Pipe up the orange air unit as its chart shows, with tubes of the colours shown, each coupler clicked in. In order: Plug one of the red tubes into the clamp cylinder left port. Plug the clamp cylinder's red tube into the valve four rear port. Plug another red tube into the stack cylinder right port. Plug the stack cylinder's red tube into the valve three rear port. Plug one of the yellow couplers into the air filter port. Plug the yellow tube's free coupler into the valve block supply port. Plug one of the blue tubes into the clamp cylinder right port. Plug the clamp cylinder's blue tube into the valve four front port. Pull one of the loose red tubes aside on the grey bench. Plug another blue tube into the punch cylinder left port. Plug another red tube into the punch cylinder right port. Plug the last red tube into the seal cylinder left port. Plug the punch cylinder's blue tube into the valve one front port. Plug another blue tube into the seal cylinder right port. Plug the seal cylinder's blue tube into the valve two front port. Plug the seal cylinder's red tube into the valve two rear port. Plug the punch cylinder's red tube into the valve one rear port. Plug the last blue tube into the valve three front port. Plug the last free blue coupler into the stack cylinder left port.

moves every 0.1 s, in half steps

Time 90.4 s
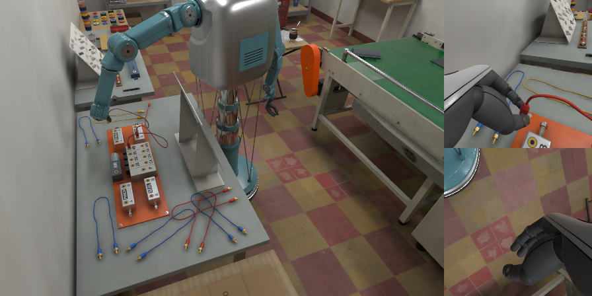C542 R592800670560570461463567564025t515527624i521567625m504567626e573680656 L356721545520582553593500464003t512467624i516444625m507455564e399625531

L512508489519466493500
L510508488518466495500
L509508490518466495500
L511510493518466497500
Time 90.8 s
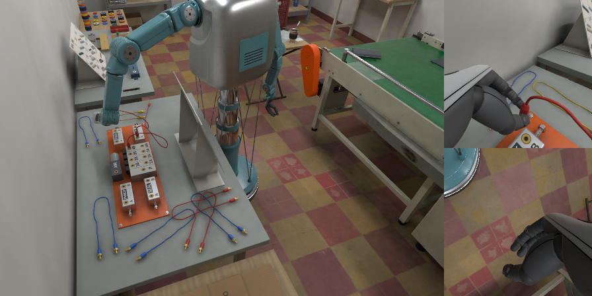C542 R592800670560570461463567564025t515527624i521567625m504567626e573680656 L358723543508574567599500488003t511467624i516444625m507455564e401627530

L510514495515472498500
L507516496511480499500
L502510499
hold
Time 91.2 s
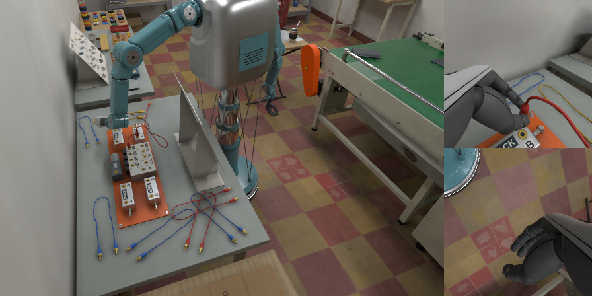C542 R592800670560570461463567564025t515527624i521567625m504567626e573680656 L359725543498568573600499503003t511467624i516444625m507455564e403631529

L500500500500500500500
hold
hold
L506512502499500496500t502491498i501507497
L511522504499500491500i501508497m500500499e500512506
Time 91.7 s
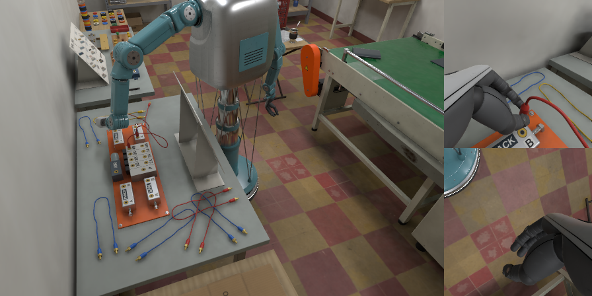C542 R592800670560570461463567564025t515527624i521567625m504567626e573680656 L360727543500568573600497503003t511467624i516444625m507455564e403631529

L514524502499500489500t502490497e500514506
L510520501499500491500
Lt503490498
L502504499499500498500
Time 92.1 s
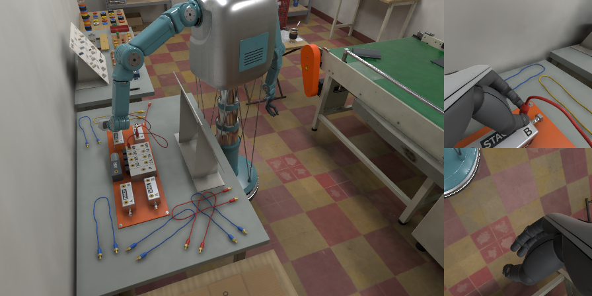C542 R592800670560570461463567564025t515527624i521567625m504567626e573680656 L362730543503569573600492503002t512467624i516443625m507455563e403634530

hold
L500500500
hold
hold
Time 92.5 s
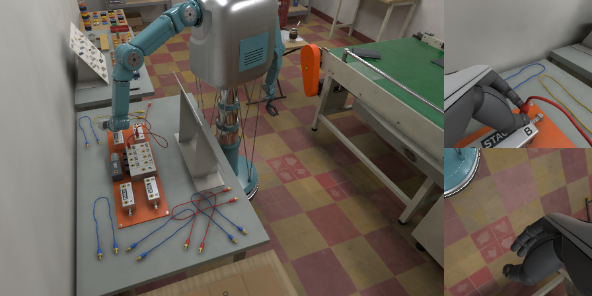C542 R592800670560570461463567564025t515527624i521567625m504567626e573680656 L362730543503569573600492503002t512467624i516443625m507455563e403633530

L499502502499500498500
L499506502497500495500
L500508500
L500510500
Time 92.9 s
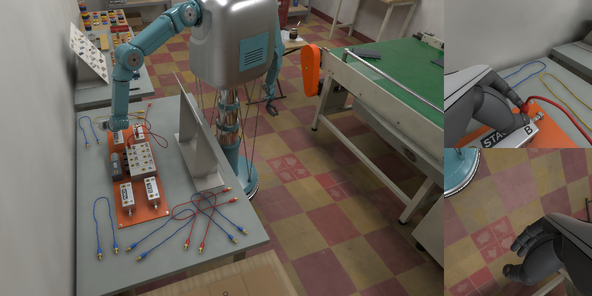C542 R592800670560570461463567564025t515527624i521567625m504567626e573680656 L362731543505569572599489504002t512467624i516443625m507455563e403634530

L502510501
L502508501
L502508501t502489497i502510497
L502510501t502490497i502509497
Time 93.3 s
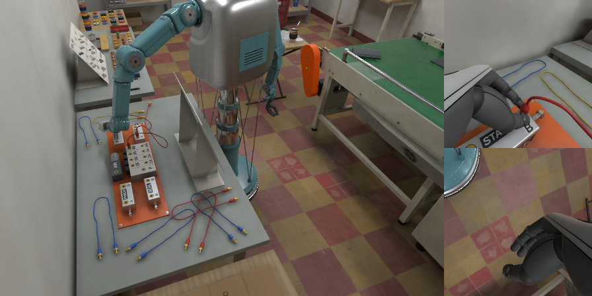C542 R592800670560570461463567564025t515527624i521567625m504567626e573680656 L362733543505569572599490503002t512467624i516444625m507455563e404635530

L502510501t502488496i502511496
L502508501t502486495i501512495
Lt502484495i501514495
Lt503482494i502516494
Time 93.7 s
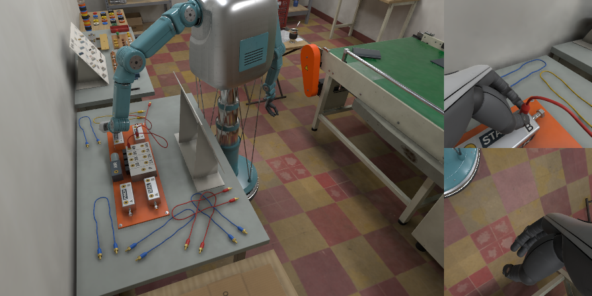C542 R592800670560570461463567564025t515527624i521567625m504567626e573680656 L362733543505569572599490503002t512467624i516444625m507455563e404636530

Lt503480493i503518493
Lt504479492i504519492
hold
hold
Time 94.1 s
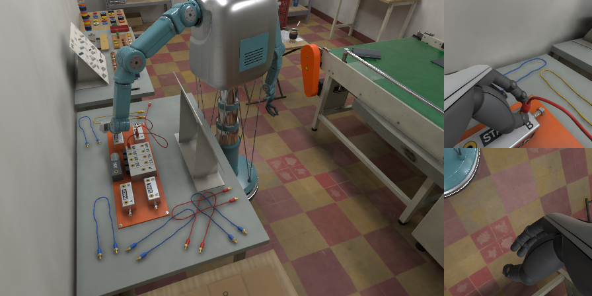C542 R592800670560570461463567564025t515527624i521567625m504567626e573680656 L363734543505570572599489503000t512464623i528448625m507455563e405637530

hold
hold
Lt507482494
Lt509483494i492515492
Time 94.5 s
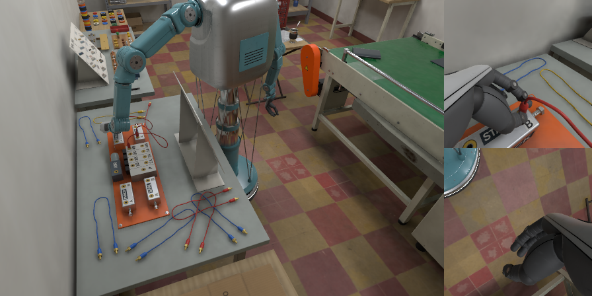C542 R592800670560570461463567564025t515527624i521567625m504567626e573680656 L363734543505570572599489503000t511463622i528449624m507455563e405637530

Lt505489497i491510496
Lt501498499i499505498
L499504496t499500499i510502499
L499500496t498500499i508500499
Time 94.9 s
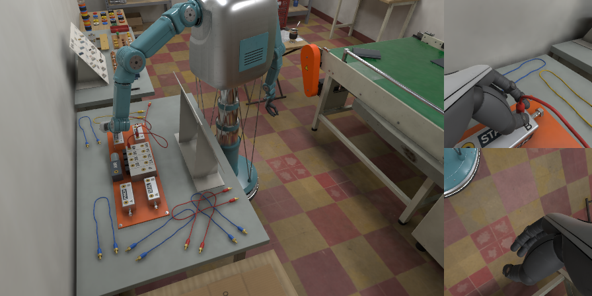C542 R592800671560570461463567564025t515527624i521567625m504567626e573680656 L363734544505569572599489503000t512466623i526448624m507455563e404637530

Lt498501499i504498500
L496496499t499501500i503497501
L498498499t502507501i499489502m500501505
L499500496t504509501i493488501m500502507
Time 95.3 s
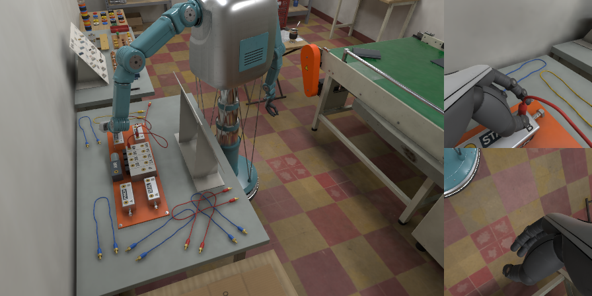C542 R592800670560570461463567564025t515527624i521567625m504567626e573680656 L362733543505570572599489503006t511470623i528440626m507456566e404636530

L500502494t504508502i491490501m499501507
L501502496t502502501i492495500m499500506
Lt501499501i494498500
Lm500499503
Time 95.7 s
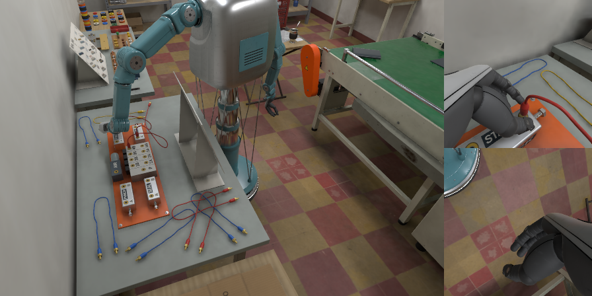C542 R592800670560570461463567564025t515527624i521567625m504567626e573680656 L362734543505569572599489503014t514474625i518433626m506457573e405637530

Li497500500
Lt501497500i498501500
L500498500t501493500i499505500
L500494500i500506500
L498494499t500494500i500507500
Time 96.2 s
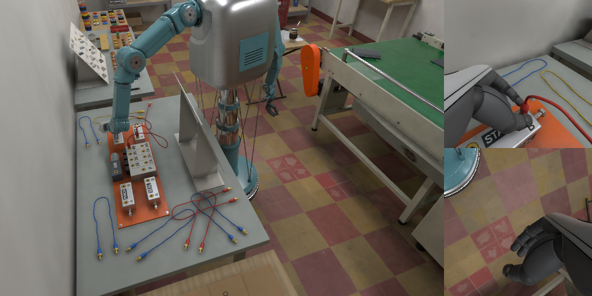C542 R592800670560570461463567564025t515527624i521567625m504567626e573680656 L362733542505570572599489503007t516469625i516437626m506456574e404636530

Lt500495500i501507500
Lt500500499i501507500
Lt500495498i501506498
Lt502480493i503519492m500500498
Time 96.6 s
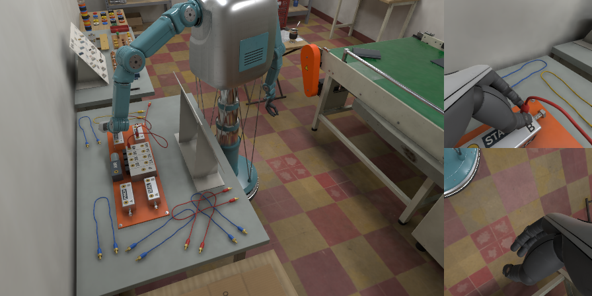C542 R592800670560570461463567564025t515527624i521567625m504567626e573680656 L362733542505570572599490503004t515468625i516442626m506456574e404636530

Lt504466485i506529484m500500497
Lt505461480i507534479m500500497
Li507534480m500500497
L502504501m500500497
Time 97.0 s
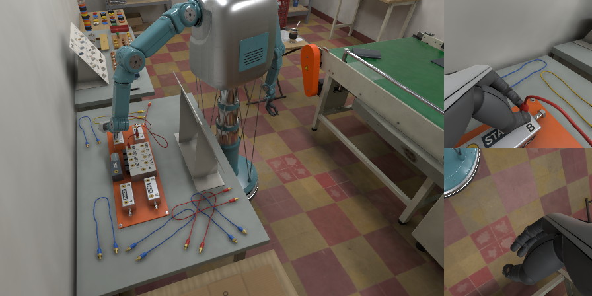C542 R592800670560570461463567564025t515527624i521567625m504567626e573680656 L362733543505569572599489503000t515465624i516443625m506456571e404636530

L504508499t506463481m500500497
Lm500500497
hold
Lm500500497
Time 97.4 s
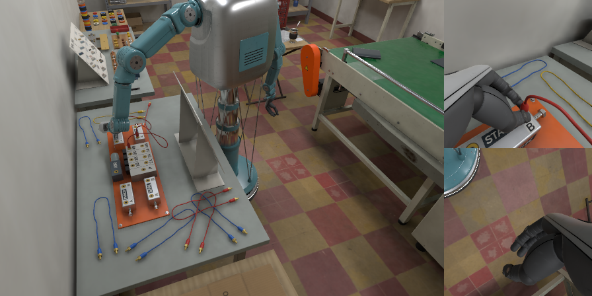C542 R592800670560570461463567564025t515527624i521567625m504567626e573680656 L362733542504569572599490504000t515465624i517443625m506456567e405637530

hold
Lm500500497
L502508501
L504510501
L505514504
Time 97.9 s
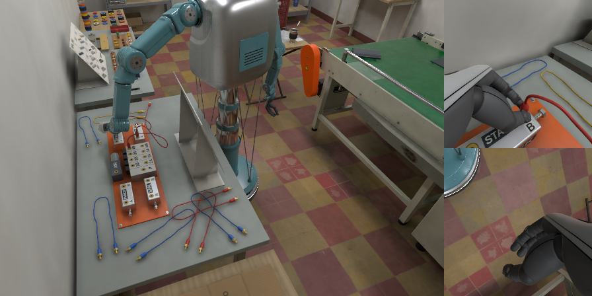C542 R592800671560570461463567564025t515527624i521567625m504567626e573680656 L362733542504569572599490504000t516465624i517443625m506456564e405637530

L505516504
L506518502
L506518502
L507518504
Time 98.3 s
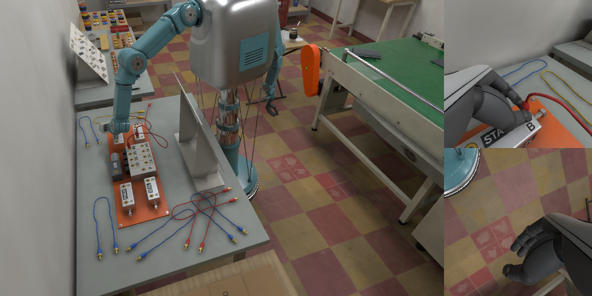C542 R592800670560570461463567564025t515527624i521567625m504567626e573680656 L362734543504569572599490504001t517465624i517443625m506456564e405638530

hold
L509512505
L510510503
hold
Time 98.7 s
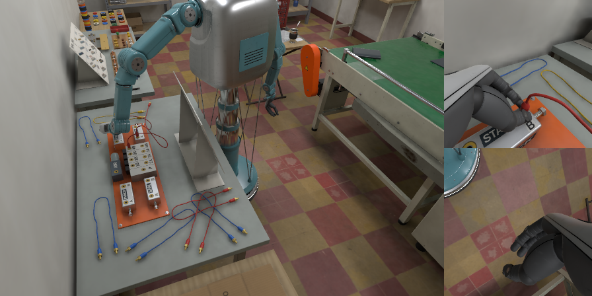C542 R592800670560570461463567564025t515527624i521567625m504567626e573680656 L362735543504569572599491504000t517465624i517443625m506456564e406639530

hold
L506508502
L502504501
L500500500
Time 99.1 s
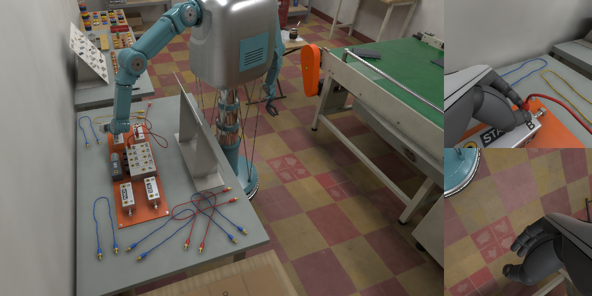C542 R592800670560570461463567564025t515527624i521567625m504567626e573680656 L362735543504569572599490504001t516465624i517443625m506456564e405638530

L502498501t503471487i505527486m500499499
Lt501490497i501510497m500500499
L502502501t501500500i501500500m500501500
Lt501501500i501499500m500501501
